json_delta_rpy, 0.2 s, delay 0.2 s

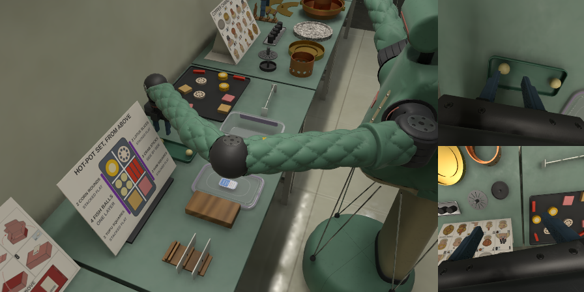R 653 -542 1158, 0 0 -100, 0 100 0, 110. L 929 126 901, -1 0 -100, -99 16 1, 40. Base. Camera 408 1195 1863, 19 -72 -67, -97 -26 0

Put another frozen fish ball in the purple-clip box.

{"right": {"position": {"x": -0.4, "y": 0.6, "z": 0.5}}, "left": {"position": {"x": 0.9, "y": 0.2, "z": -0.6}}}
